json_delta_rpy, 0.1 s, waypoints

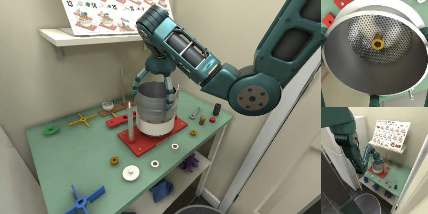R 411 84 985, 15 -2 -99, -48 87 -8, 139, tips 0 -77 153, 67 39 153, -67 39 153. Base. Camera 1 360 1237, 68 -50 -53, -55 -83 6

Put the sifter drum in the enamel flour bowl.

{"arm": {"position": {"x": 0.0, "y": -1.0, "z": -8.1}, "rotation": {"roll": 0.1, "pitch": -0.1, "yaw": 0.1}, "grip": 0.84, "thumb": {"thumb_x": 0.0, "thumb_y": 34.6, "thumb_z": 3.1}, "index": {"index_x": -50.0, "index_y": -28.0, "index_z": -2.0}, "middle": {"middle_x": 50.0, "middle_y": -27.0, "middle_z": -1.0}}, "base": {"forward": 0.0, "left": 0.0, "turn_left": 0.1}}
